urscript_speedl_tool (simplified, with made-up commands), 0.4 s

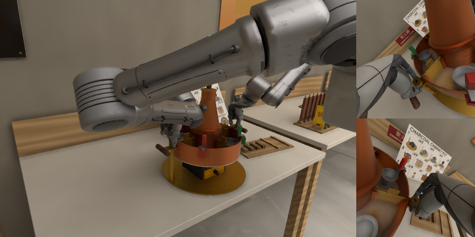R 265 405 1047, 0 100 0, -32 0 95, 11, tips 15 32 134, 17 68 135, 7 48 68, -11 46 60. L -9 404 854, 0 100 0, 31 0 -95, 9, tips 16 -34 134, 16 -70 135, 7 -49 67, -11 -46 60. Base. Camera 577, 1 34 94, 100 -3 0

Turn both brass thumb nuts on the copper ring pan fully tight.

right: speedl(in_tool([0.000, 0.000, 0.000, 0.00, 0.00, 0.00]), a=5)
right: rq_move(255)
right: set_thumb([-0.005, -0.044, 0.027])
right: set_index([-0.010, 0.042, 0.030])
right: set_middle([0.000, 0.000, 0.000])
right: set_ring([0.000, 0.000, 0.000])
left: speedl(in_tool([0.000, 0.000, 0.000, 0.00, 0.00, 0.00]), a=5)
left: rq_move(255)
left: set_thumb([-0.005, 0.042, 0.027])
left: set_index([-0.008, -0.041, 0.027])
left: set_middle([0.000, 0.000, 0.000])
left: set_ring([0.000, 0.000, 0.000])
set_base([0.000, 0.000, 0.000])
